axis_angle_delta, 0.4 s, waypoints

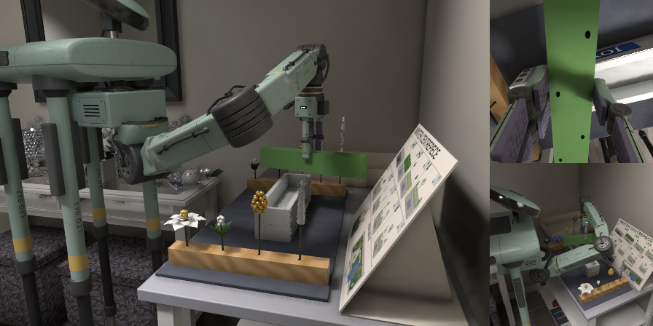R 579 264 184, 0 0 -100, -11 -99 0, 39. Base. Camera 899 -707 383, -46 86 -22, 88 47 -3

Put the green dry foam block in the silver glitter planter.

position: -3.1 0.6 0.3; rotation: 0.00 0.00 1.00 34.5; gripper: 3.6
base: 0.0 0.0 0.0
